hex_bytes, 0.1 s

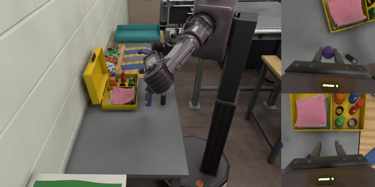R 24 764 1258, -31 95 -2, -6 0 100, 45. L 32 766 1027, -29 95 12, 37 0 93, 36. Base. Camera 905, -1 59 81, 100 2 0

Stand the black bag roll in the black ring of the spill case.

7927857DF80A8017D88F686A7E27FF800800800C29800800800
